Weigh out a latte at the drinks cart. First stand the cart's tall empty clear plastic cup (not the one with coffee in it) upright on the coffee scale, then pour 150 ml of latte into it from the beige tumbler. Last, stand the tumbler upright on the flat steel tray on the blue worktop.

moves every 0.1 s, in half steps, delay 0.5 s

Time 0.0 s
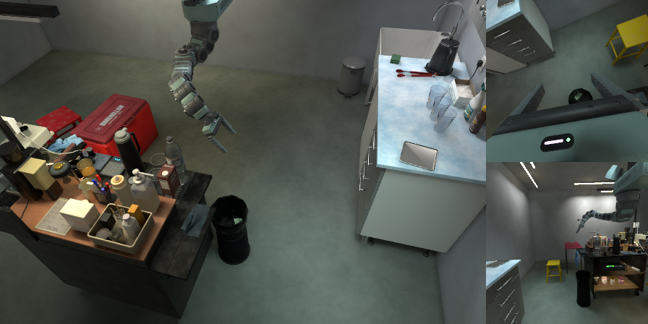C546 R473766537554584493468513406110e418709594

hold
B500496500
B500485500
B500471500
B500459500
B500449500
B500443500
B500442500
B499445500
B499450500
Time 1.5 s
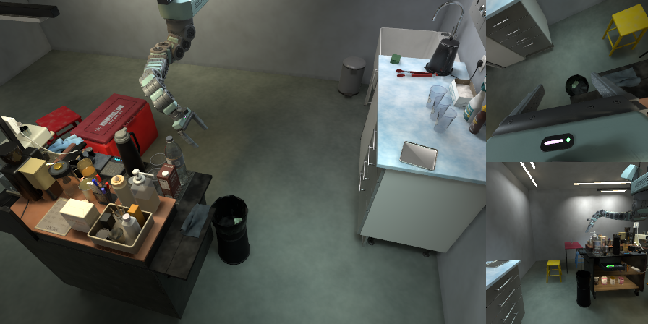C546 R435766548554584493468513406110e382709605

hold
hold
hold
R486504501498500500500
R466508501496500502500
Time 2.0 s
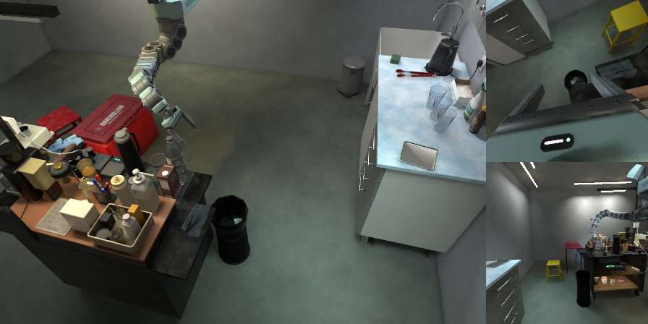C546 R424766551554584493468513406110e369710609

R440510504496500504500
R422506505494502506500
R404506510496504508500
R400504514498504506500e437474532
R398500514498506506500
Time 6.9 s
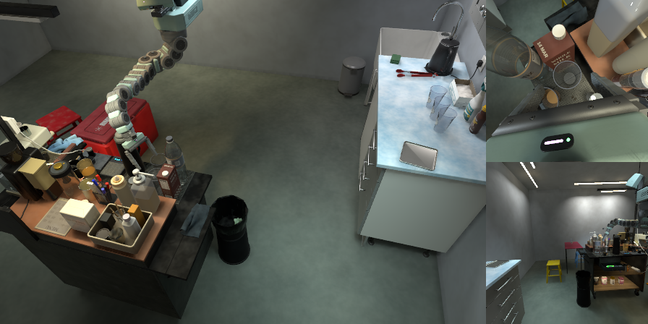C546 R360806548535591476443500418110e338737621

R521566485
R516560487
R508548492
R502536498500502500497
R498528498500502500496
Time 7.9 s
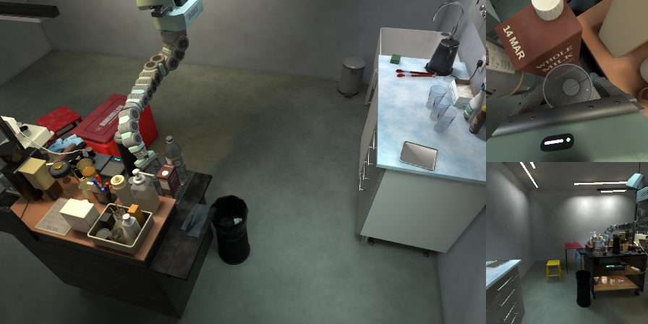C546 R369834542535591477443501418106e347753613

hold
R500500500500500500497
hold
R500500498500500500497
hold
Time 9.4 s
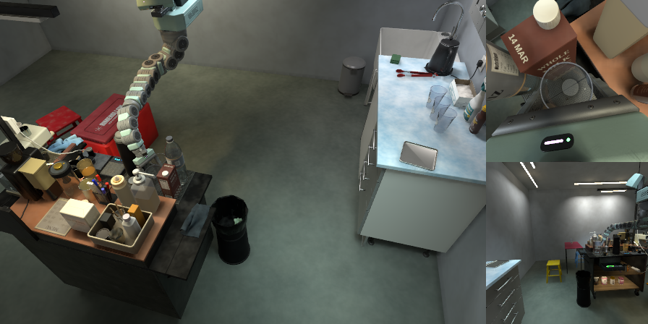C546 R367827542533591473439499421090e346749614

R468428493500534500500
R470430493500534500500
R472436493500530500500
R478452495500522500500
R488470496500514498500
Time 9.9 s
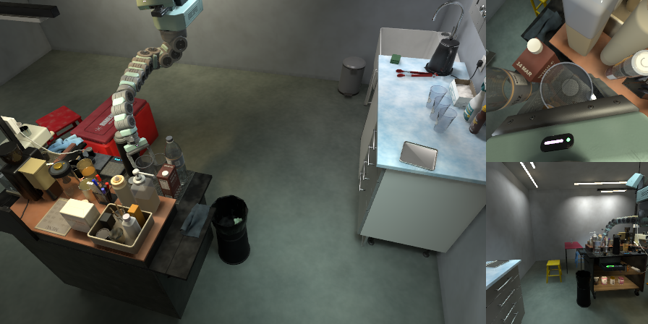C546 R359807540524591465418500443090e343729619

R494486498502508498500
Re486580503
Re486584505
Re486584507
hold
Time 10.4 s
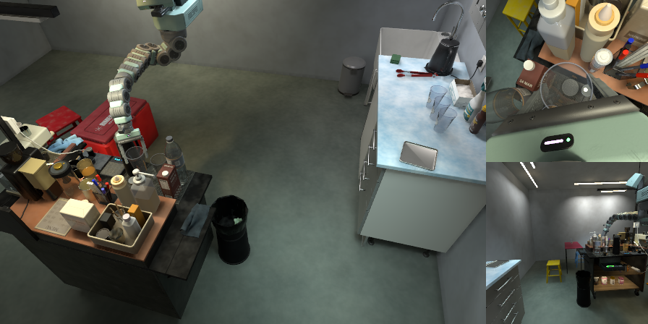C546 R352791538514590460406499467090e344716623

hold
B500499500
B500493500
B499482500
B498468500
B498456500
B498448500
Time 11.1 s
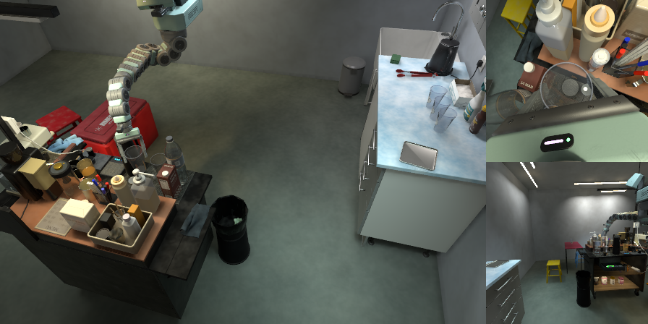C546 R351790538514591460405500469090e344716622

B497443500
R500500502 B497440500
B497440500
B497443500
B497449500
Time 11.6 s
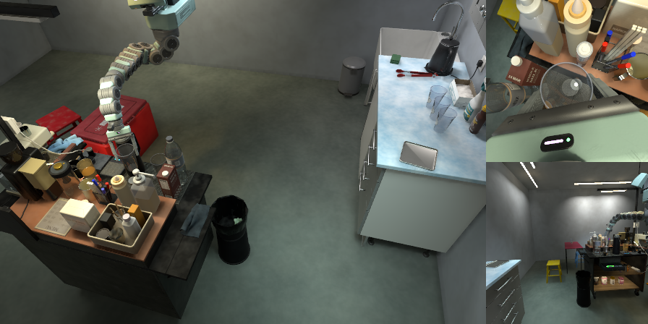C546 R336790543513591460405500469090e331715627

B498458500
B499470500
B499483500
hold
hold
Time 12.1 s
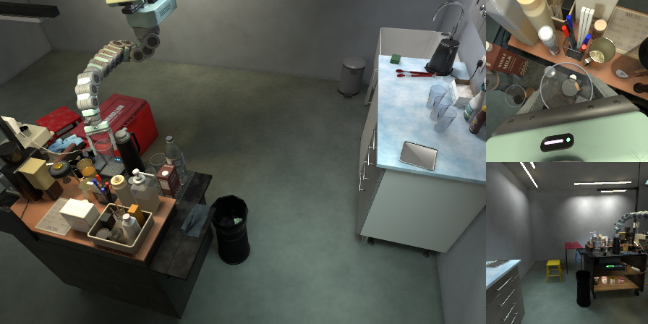C546 R305790555514591460405500469090e300716638

hold
hold
hold
R493502514500502500500
R483506533e473532535
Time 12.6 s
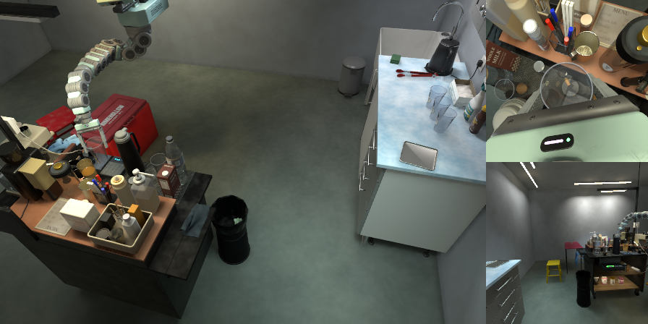C546 R294790559514591460405501469090e286716643

R470514551500498500500
R462518559500494498500
R470520547500492500500
R485520525
R496522510
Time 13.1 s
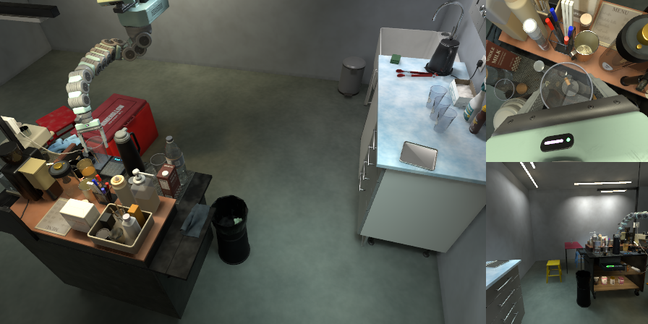C546 R293790561513591460405500470090e286716644

R494524508
R494526510e540628493
R492528510e548608492
R491534514e544582494
R491536516e534556497
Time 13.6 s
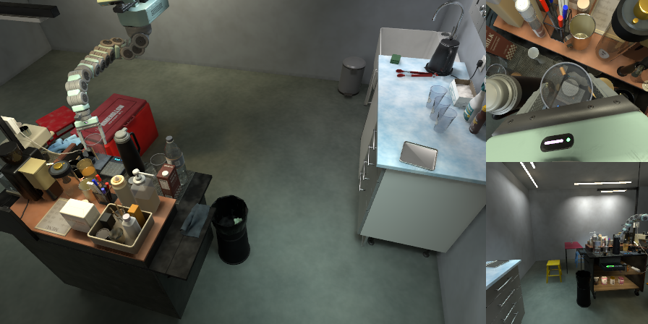C546 R287795571514591461406500465090e278725656

R496532510500502500500e538548497
R502540512500504500500e556556494
R507552518500508500500e566558496
R505556518502508502500e566554496
R505568520502510502500e572564493
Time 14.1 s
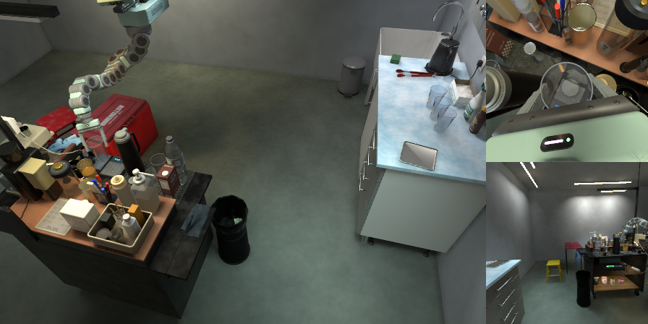C546 R285802574515590460406500466090e284748656

R507582522500514502500e578580495
R509580520500510502500e558572502
R502558508e526546505
R498534498500502502500
R502524498
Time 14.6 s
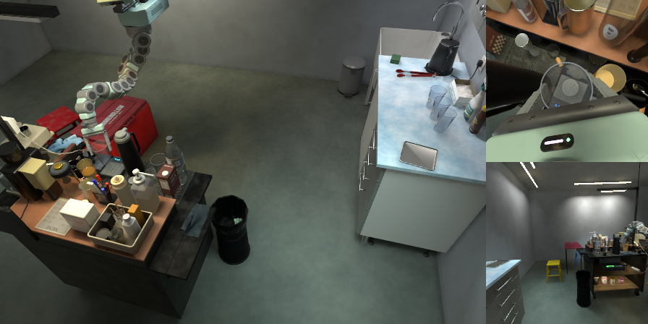C546 R286814578513590459404501471090e298762655

R502516500
hold
hold
hold
R500502500500500500520
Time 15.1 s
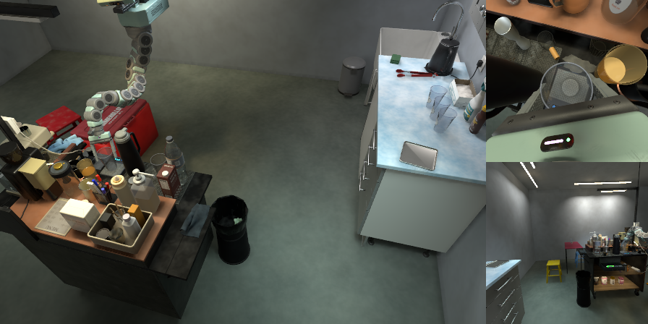C546 R287830581510591459403500477090e309777655

hold
R500500500
hold
hold
hold
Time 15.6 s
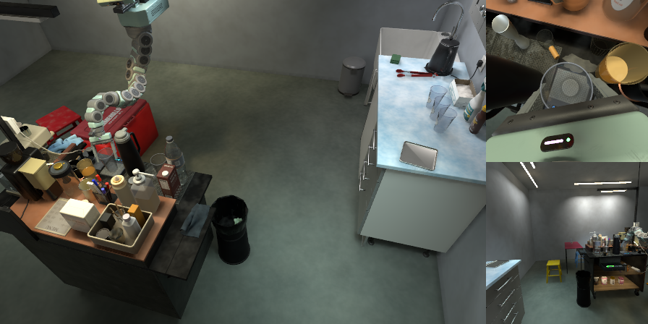C546 R287832581510590459403500477090e310778656

hold
hold
R500488502
R500472506
R498448508
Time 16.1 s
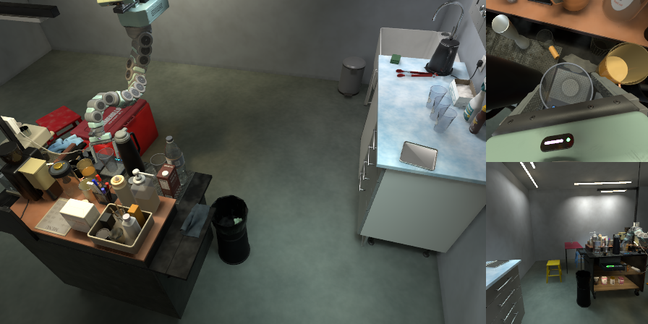C546 R287832581510590459403500477110e309778656

R494432506
R474430487492496498500
R455440472484492493500
R433460468478488491500
R421476471474486489500
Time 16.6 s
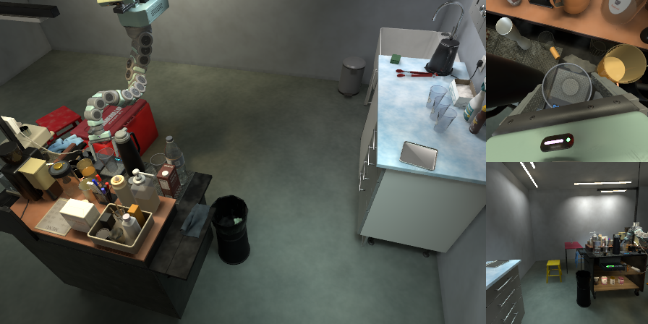C546 R287828582510590459403500477110e310777655

R415490481472484489500
R416498493470484489497
R428510497470486489500
R440514494472488491500
R460516493480492493497
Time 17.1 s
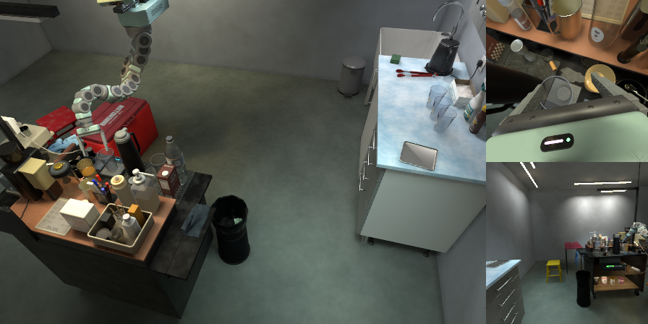C546 R276814577517584449404502471110e296770656

R476514495486496497500
R490504494490500498497
hold
R498502500500500500497
hold
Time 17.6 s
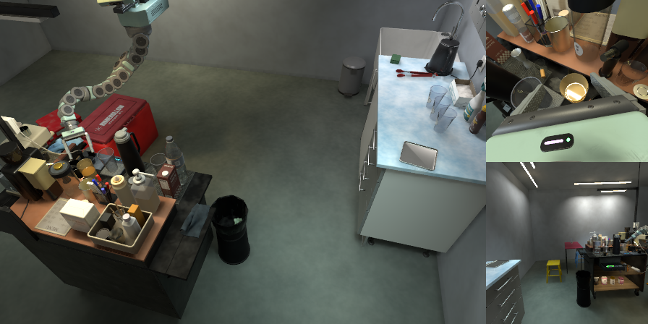C546 R257815575532568434409501458104e265773669

hold
R504514496
R506530490
R509550480
R513564474
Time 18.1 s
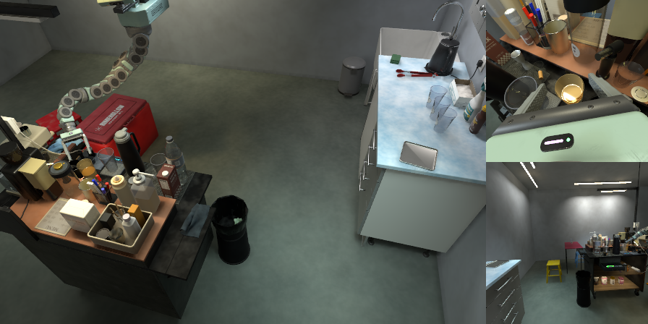C546 R255817574533564431410500457098e260774671

R515574475
R511570480
R505554484
R506540492500502500460
R502532496500502500460
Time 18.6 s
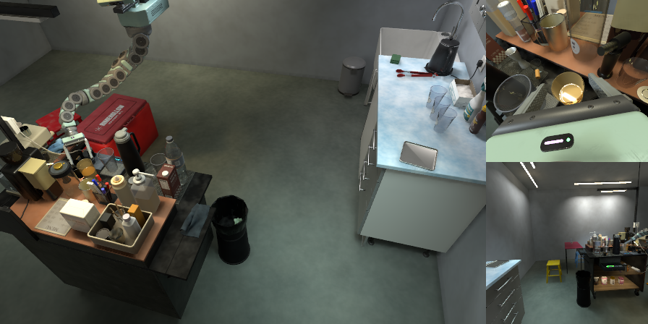C546 R257825571533564431410500457098e260775670

R500526498500500502460
R498514498
R502506500500500500460
R500500500500502500460
R500500500500500500490
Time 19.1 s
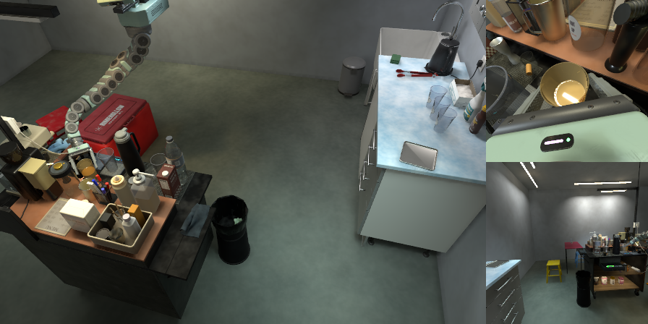C546 R259840567533564431410501457098e259779666

R500500500500500500490
R500500500500500500490
hold
hold
hold
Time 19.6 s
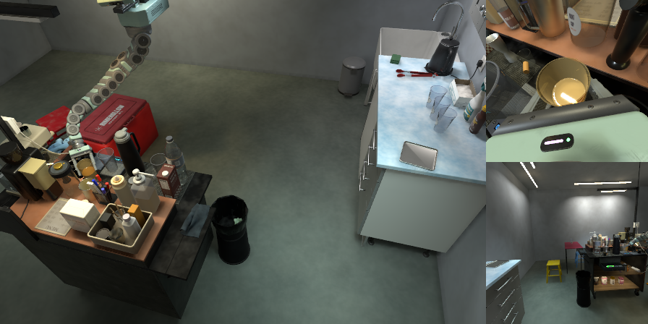C546 R259842566532564431409500458079e260781665

hold
hold
hold
hold
R502502500
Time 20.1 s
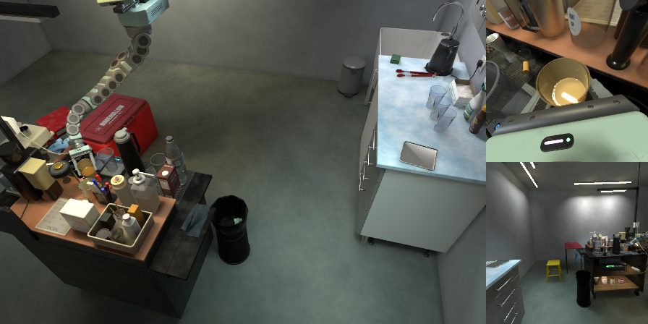C546 R259842566533564431410500457079e260781665

hold
hold
R502488500
R502474500
R502452494496498506500
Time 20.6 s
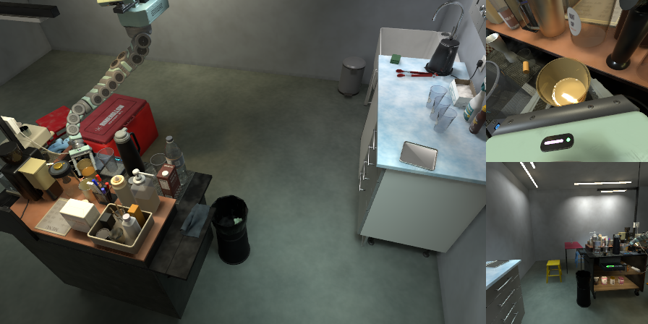C546 R259842566533564431410500457079e260781665

R500438492493498514500e514478511
R506438494491496520500
R508444494489496524500
R510446494485496527500
R510442496483496527500e576516505
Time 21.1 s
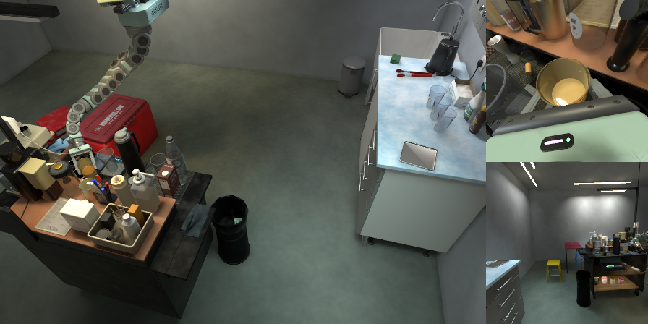C546 R259839566532564431410499457079e260780666

R510444500485498525500e596526488
R510450504487500525500e603524480
R512458508487502526500e607520478
R514464509487502526500
R520470511487502526500
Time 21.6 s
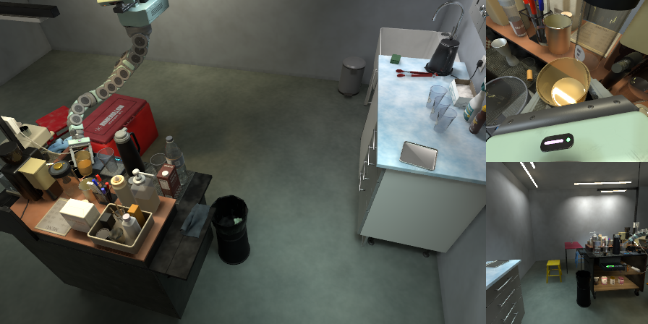C546 R261823565521563425414475456079e269777669

R524476511487504528500
R526486511487504528500
R524492511489506526500
R518496507491506520500e545570514
R516498501493504514500e523566513
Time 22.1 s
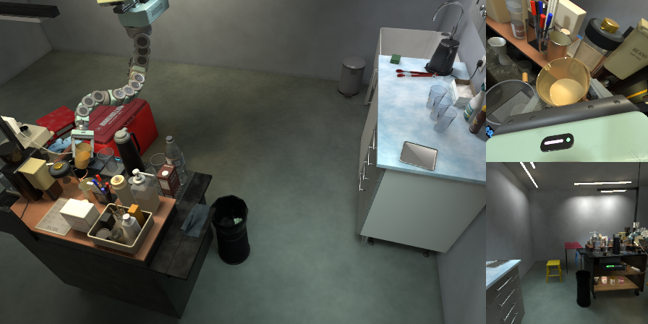C546 R264811567506556417422451461079e296782666

R508488498e512536512
R508496498498500504500
hold
hold
hold
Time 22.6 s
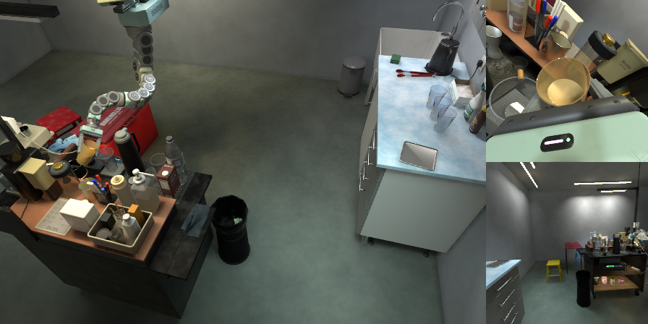C546 R269809571491548413433432470079e318788667

hold
hold
R500498500498500502500
hold
hold
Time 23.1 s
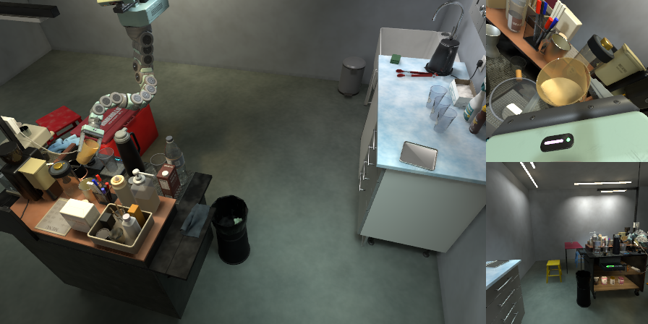C546 R270808571489546412435430472079e319793668

R500496498500500502500
R498498498496500512500
R498500498491500522500
R500500500489500526500
R500494500487500525500
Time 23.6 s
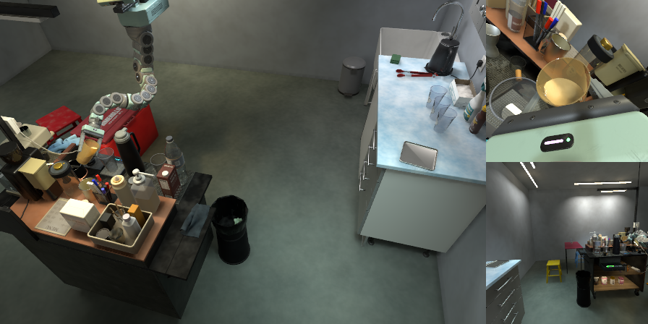C546 R270808571488545412435429472079e319793668

R500494500491500518500
R500496502494500512500
R500496500496500510500
R500496500496500508500
R500494500496500508500
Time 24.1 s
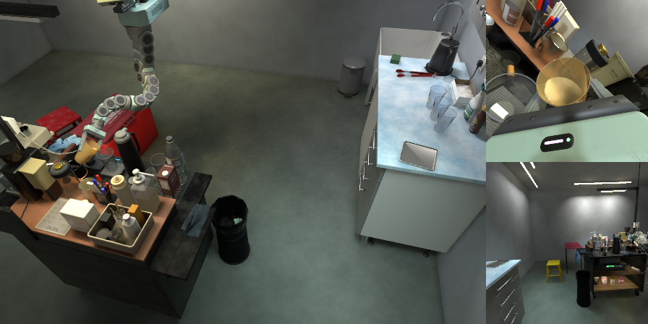C546 R269808571482537409447418477079e323798671

R500494500496500510500
R500494500496500510500
R500496500496500508500
R500496498494500508500
R502496498494500508500
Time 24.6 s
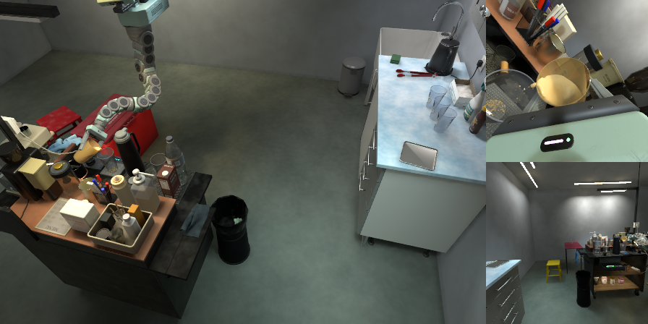C546 R270807571479531407456412481079e325802674

R502496500496500510500
R500496502496500510500
R500496502496500508500
R502496500496500508500
R502498498496500508500
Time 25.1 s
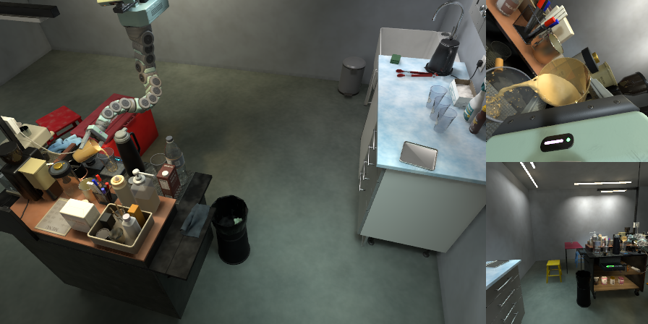C546 R270806571476525406464408484079e326805675

R502500500496500508500
R502500502496500508500
R502500502496500510500
R502500500496500510500
R502498500496500508500
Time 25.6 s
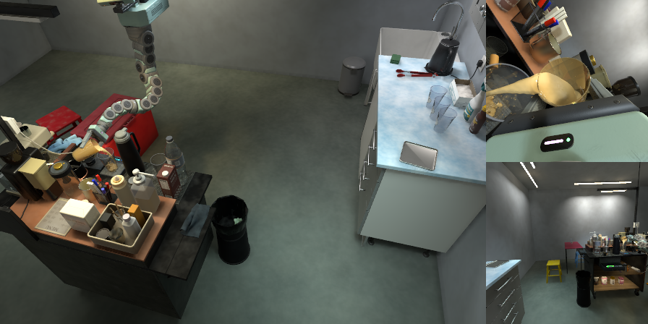C546 R270806571474520405471405487079e326808677

hold
hold
hold
hold
hold
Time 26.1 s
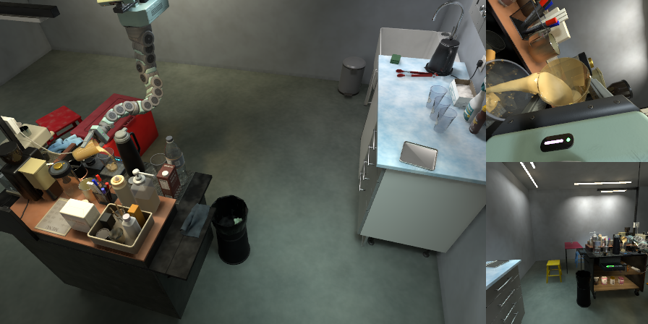C546 R270806571473515405479403491079e326812680

hold
R498500498504500490500
R496502498509500478500
R496502496511500474500
R496504498511500476500
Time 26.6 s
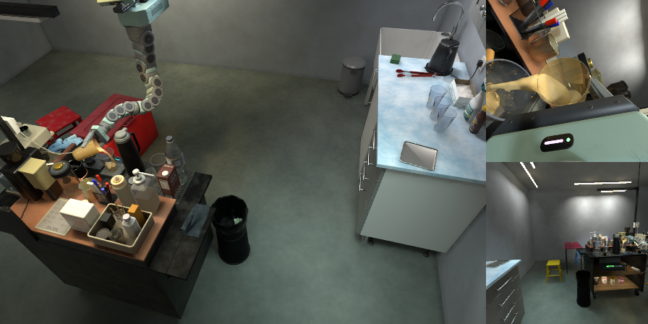C546 R270805571473514405480402491079e326813680

R498504500507500486500
R496498500
hold
hold
hold
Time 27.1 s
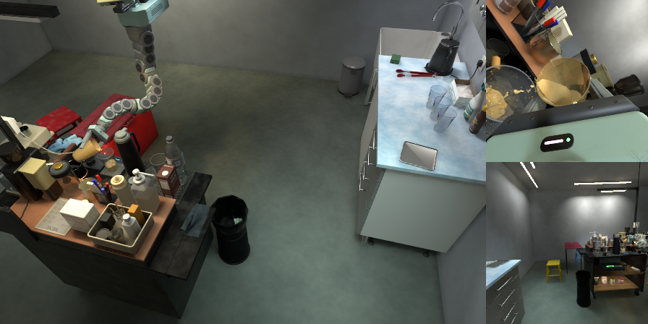C546 R270806571476524406465408485079e327807677

hold
hold
hold
hold
hold
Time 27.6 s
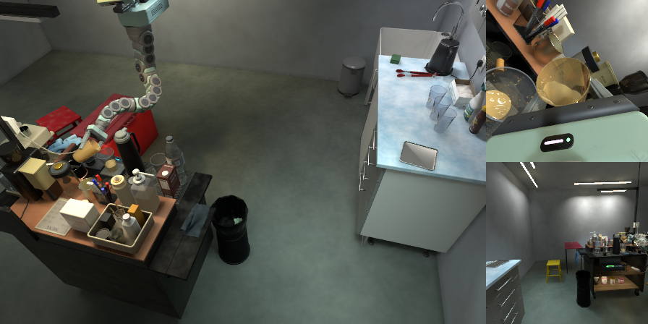C546 R269807571476527407461409483079e326804675

R500498500496500506500
R502496500494500512500
R502496502495500516500
R502494500493500516500
R502498500493500514500
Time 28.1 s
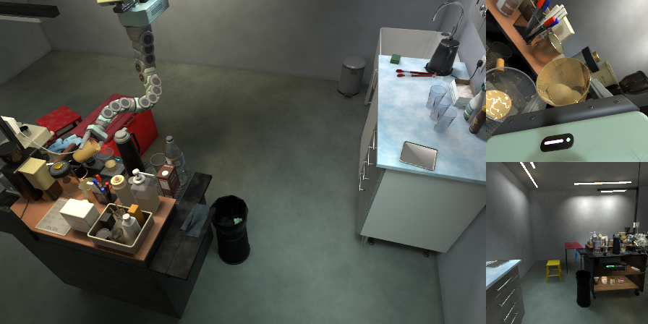C546 R269807571477527407461409483079e326804675

R504500500495500514500
R502500502496500510500
hold
hold
hold
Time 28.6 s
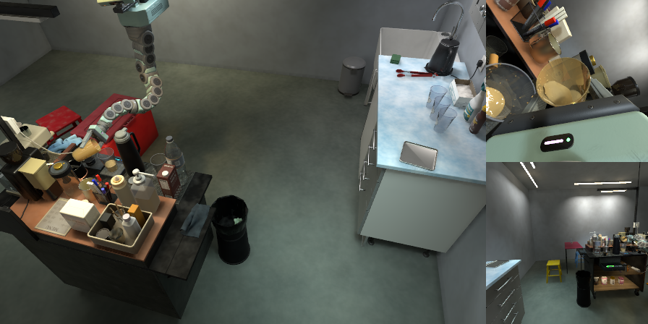C546 R270806571474519405472405488079e327808677

hold
R500500498500500498500
R498500498504500490500
R496502498507500482500
R496502498509500480500
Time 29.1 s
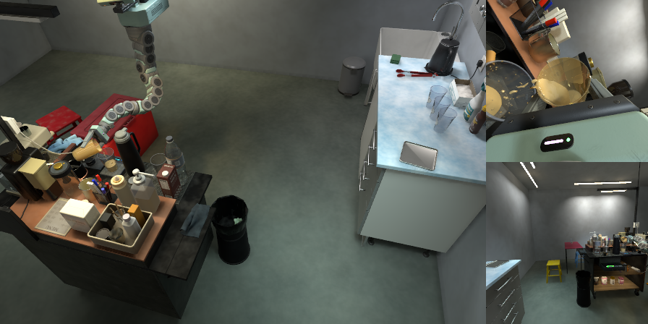C546 R270806571473516405477403490079e327811680

R496502498509500480500
R498502500508500488500
hold
R500498500500500500500
hold
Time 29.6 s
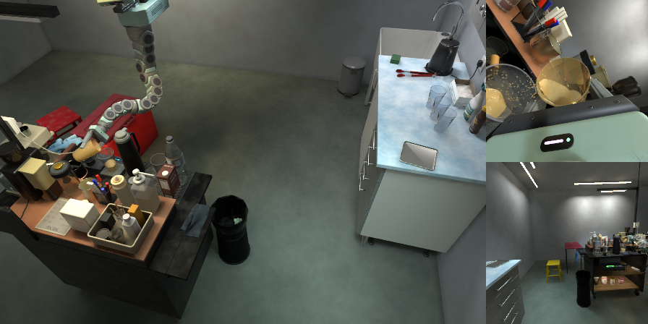C546 R270806571475522406468406487079e327808677

hold
hold
hold
hold
hold
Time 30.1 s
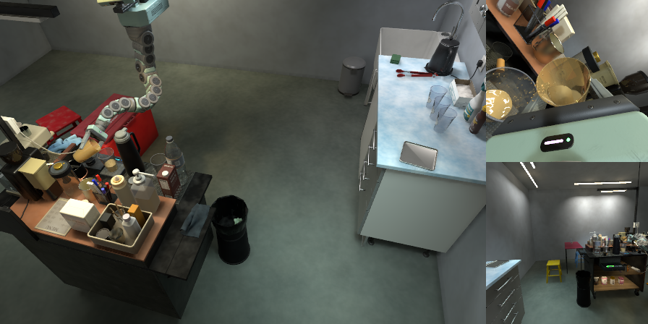C546 R270807571477528407461409483079e327803675

hold
R500500500502500496500
R500502498504500492500
R496504496505498486500
R490506496509496480500
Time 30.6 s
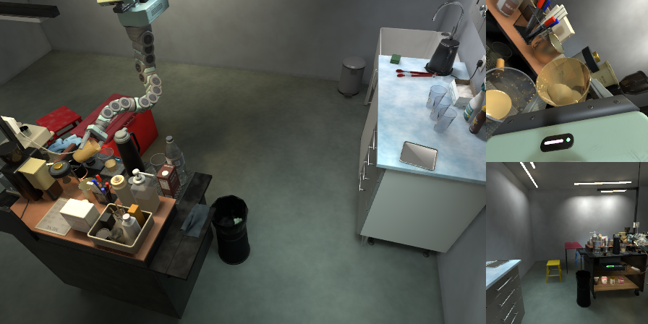C546 R269807571477527407461409483079e327803675

R478504491511492476500
R469506485513486474500
R464506487513486474500
R466502489515486473500
R476504493517490471500
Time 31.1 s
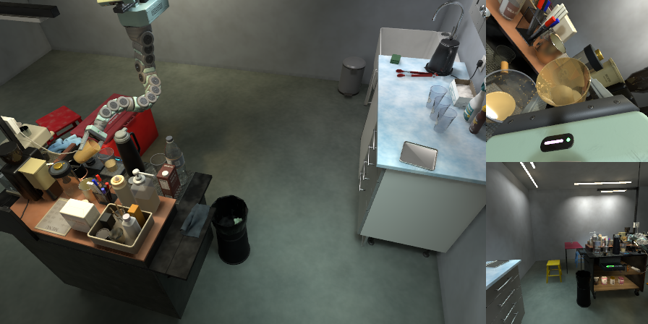C546 R269808571480533408454414480079e325801673

R480500495517494471500
R488502500517496471500
R492498504517498471500
R496496508517502469500
R500492512517506471500
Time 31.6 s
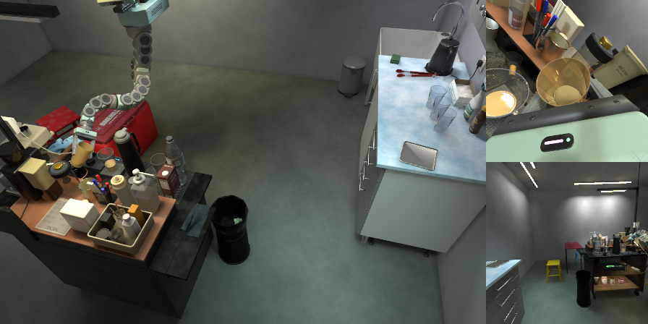C546 R262809567500547412437431464079e304792667

R505490518517508471500
R503484520515508471500
R501480524513508472500
R501478528513508472500
R501476528513508474500
